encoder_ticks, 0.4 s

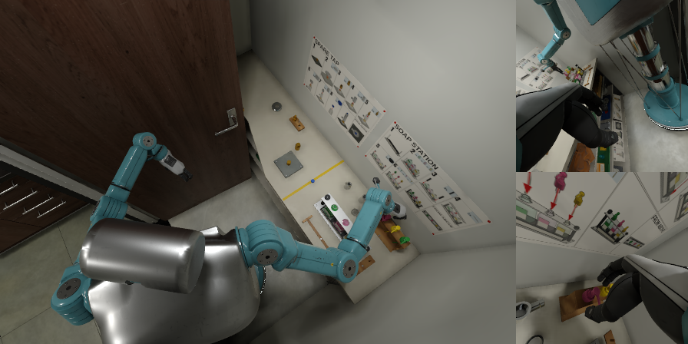R joints -37 41 57 78 15 -79 77, 29 -783 1034, -2 -2 -100, -53 -85 3, 53, tips 14 13 124, 24 81 125, 7 81 125. L joints 57 1 -51 52 79 -98 -95, 431 4 1070, -2 -2 -100, 71 71 -3, 45, tips 16 -17 125, 24 -76 126, 6 -77 126. Torso joints 523. Base. Camera -44 -221 2169, 34 -8 -94, -28 -96 -2
1631,2516,2701,2939,2222,1148,2925,53,14,13,124,24,81,125,7,81,125,2692,2060,1472,2638,2947,936,972,45,16,-17,125,24,-76,126,6,-77,126,523,0,0,2048

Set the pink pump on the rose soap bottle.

1635,2528,2710,2892,2219,1168,2923,53,15,13,124,24,81,125,7,81,125,2692,2059,1472,2637,2947,935,972,44,15,-17,125,24,-76,126,6,-77,126,523,0,0,2048
